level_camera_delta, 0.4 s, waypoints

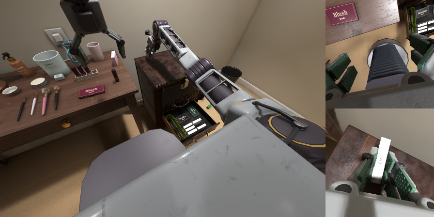R -98 400 863, -37 81 46, 78 0 62, 19. L -199 193 362, 0 100 0, 88 0 48, 112. Camera 1150, 0 79 61, 100 0 0

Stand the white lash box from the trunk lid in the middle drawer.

R500494500499500500491 L500500501
